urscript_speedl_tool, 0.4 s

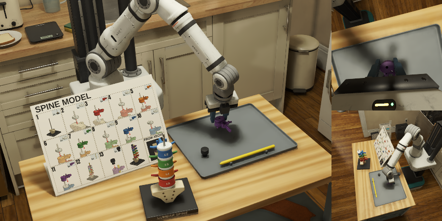R 139 1006 1488, -8 95 31, 97 0 24, 38. Base. Camera 1893, -3 54 84, 100 6 0

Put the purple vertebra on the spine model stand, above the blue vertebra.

speedl(in_tool([0.037, -0.020, -0.178, -0.09, -0.20, -0.50]), a=5)
rq_move(255)
set_base([0.000, 0.000, 0.000])
